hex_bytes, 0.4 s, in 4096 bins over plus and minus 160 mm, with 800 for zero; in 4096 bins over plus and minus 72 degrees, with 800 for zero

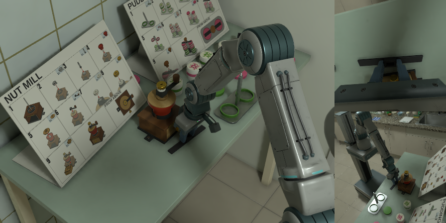R 53 1075 993, -14 98 14, -71 0 -71, 30. Camera 1095, -1 70 72, 100 1 0

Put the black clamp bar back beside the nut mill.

7FD7F77E08018018079C4
